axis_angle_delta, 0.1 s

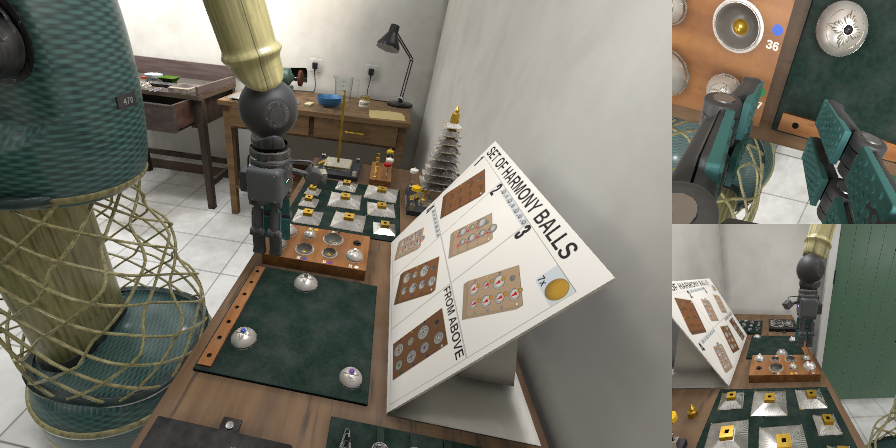R 566 -195 81, 1 0 -100, -5 -100 0, 42. Camera 705 -695 429, -4 85 -52, 99 10 8

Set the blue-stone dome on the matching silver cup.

position: 0.2 -5.0 -0.4; rotation: -0.71 0.62 0.33 0.1; gripper: 4.2
